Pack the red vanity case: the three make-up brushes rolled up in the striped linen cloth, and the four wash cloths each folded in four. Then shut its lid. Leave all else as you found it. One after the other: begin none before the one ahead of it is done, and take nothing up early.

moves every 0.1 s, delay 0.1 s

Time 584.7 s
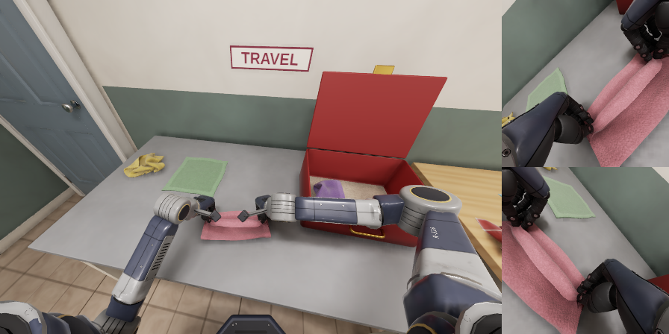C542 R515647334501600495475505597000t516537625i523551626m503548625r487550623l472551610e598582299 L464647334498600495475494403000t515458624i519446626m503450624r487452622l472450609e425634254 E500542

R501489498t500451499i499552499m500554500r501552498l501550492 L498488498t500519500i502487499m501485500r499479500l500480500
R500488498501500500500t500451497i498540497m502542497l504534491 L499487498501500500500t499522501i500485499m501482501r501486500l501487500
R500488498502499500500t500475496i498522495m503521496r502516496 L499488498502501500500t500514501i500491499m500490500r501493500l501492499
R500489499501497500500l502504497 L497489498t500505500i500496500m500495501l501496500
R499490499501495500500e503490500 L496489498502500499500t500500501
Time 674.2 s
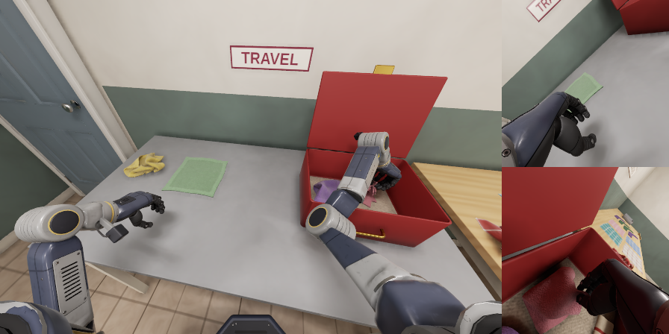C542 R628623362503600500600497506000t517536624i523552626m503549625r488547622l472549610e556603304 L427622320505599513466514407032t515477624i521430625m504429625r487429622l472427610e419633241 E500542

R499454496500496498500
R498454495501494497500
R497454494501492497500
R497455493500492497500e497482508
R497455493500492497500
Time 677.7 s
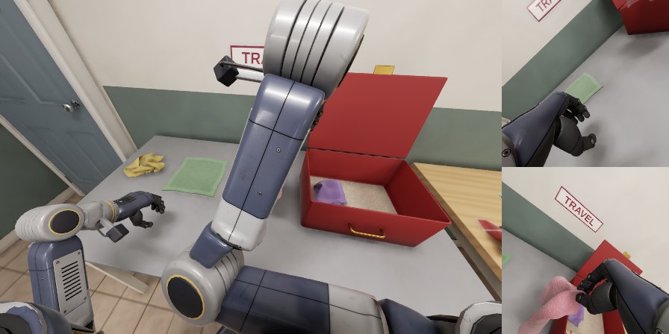C542 R522552332508596525527474593000t518536625i523553627m508548626r488547622l472549610e486574262 L427622321505599513466514407032t515477624i521430625m504429625r487429622l472427610e419633241 E500542

R457511493498493501500e495509477
R458511494498493501500
R460512496498493501500
R460513497498493501500
R461514498498494501500
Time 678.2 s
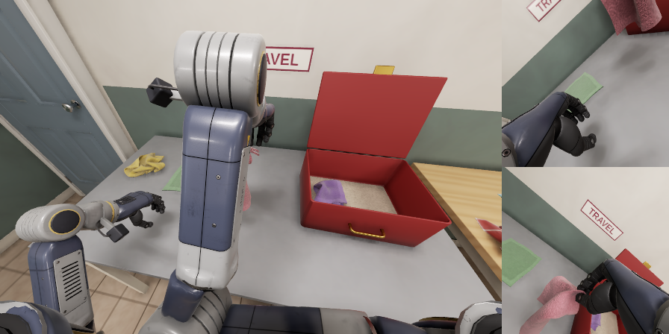C542 R497559330504597522515477596000t519536625i523553627m508548626r488547622l472549610e484580252 L428622321505599513466514407032t515477624i521430625m504429625r487429622l472427610e419633241 E500542

R462515499497494501500e499505489
R464517500497495501500e499503490
R466519501497496501500
R478513501498498500500
R492505499
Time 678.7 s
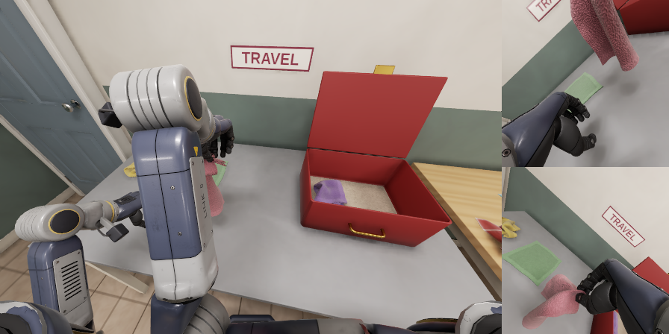C542 R477569330502599517506483598000t519536625i523553627m508548626r488547622l472549610e484582248 L428622321505599513466514407032t515477624i521430625m504429625r487429622l472427610e419633242 E500542

hold
R502498498500500501500
R502498499
R501500499
R489510500499499500500
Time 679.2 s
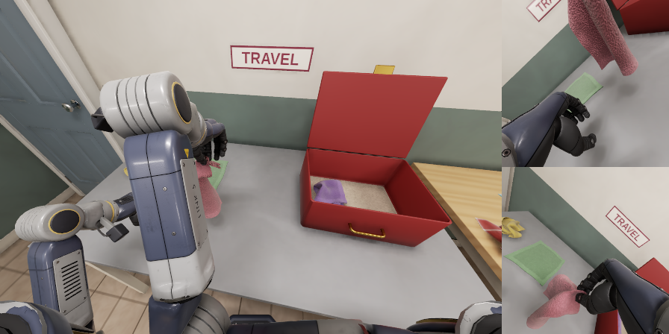C542 R476569330501599516506484598000t519536625i523553627m508548626r488547622l472549610e484583248 L428622321505599513466514407032t515477624i521430625m504429625r487429622l472427610e419633241 E500542

R474522502497497500500
R467529503496497500500
R468531503496497500500
R475526502497497501500
R483518502498498501500
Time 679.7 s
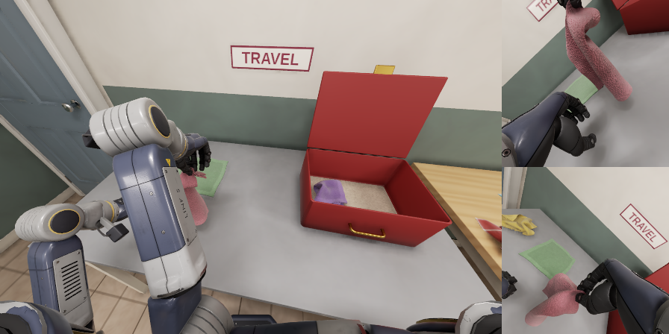C542 R461583331501599510502490599000t519536625i523553627m508548626r488547622l472549610e485587248 L428622321505599513466514407032t515477624i521430625m504429625r487429622l472427610e419633241 E500542

R491509501
hold
hold
hold
hold
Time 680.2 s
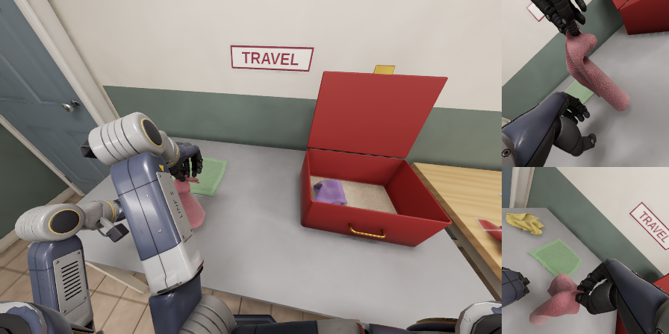C542 R457586332501600509501491600000t519536625i523553627m508548626r488547622l472549610e486587248 L428622321505599513466514407032t515477624i521430625m504429625r487429622l472427610e419633241 E500542

R502500498
hold
R502499499
hold
hold
